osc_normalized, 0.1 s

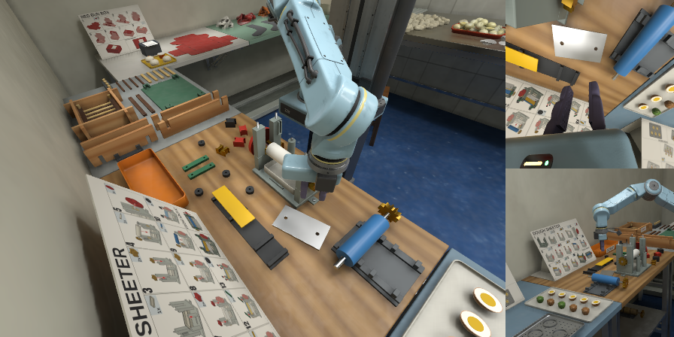R 542 402 164, -1 -1 -100, -63 78 0, 26. Base. Camera 816 563 539, -41 -59 -70, -78 62 -6

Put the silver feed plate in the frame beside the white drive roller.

[-0.030, 0.052, -0.051, 0.005, 0.002, 0.233, 0.28, 0.000, 0.000, 0.000]
